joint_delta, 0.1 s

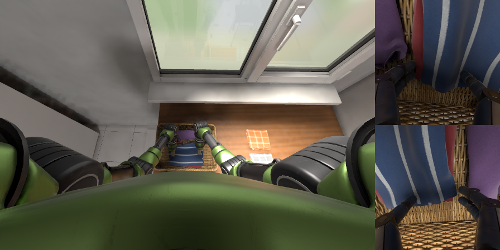R joints -25 1 62 16 -100 23, 314 -81 47, 0 0 -100, 100 -1 0, 82, tips 0 -50 145, 12 49 147, -12 49 147. L joints -22 0 59 14 -96 19, 309 101 28, 2 0 -100, -100 0 -2, 88, tips 0 54 145, 12 -51 146, -12 -52 147. Torso joints 841. Base. Head 0 69. Camera 88 0 1071, 36 0 -93, 0 -100 0

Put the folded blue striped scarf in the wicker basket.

R499495513501492503501t500500500i500500500m500499500 L503490535501467503496t500497501i500501500m500500500 B500500500
